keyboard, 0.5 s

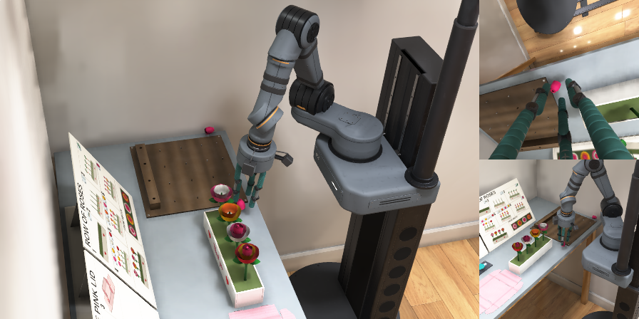R 76 1281 1403, -12 99 4, 65 11 -75, 40. Base. Camera 1332, 3 63 77, 100 -5 0

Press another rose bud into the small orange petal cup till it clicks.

> f14 w2
